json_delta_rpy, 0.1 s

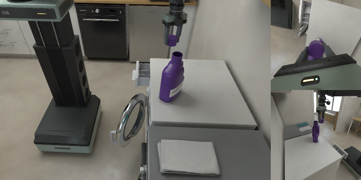R 214 819 1158, 0 0 -100, -42 91 0, 56. Camera 1145 663 1656, -73 -3 -68, -4 100 1

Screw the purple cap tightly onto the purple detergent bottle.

{"arm": {"position": {"x": 12.2, "y": -1.6, "z": 0.1}, "rotation": {"roll": -0.2, "pitch": 0.2, "yaw": 6.9}, "grip": 0.42}}
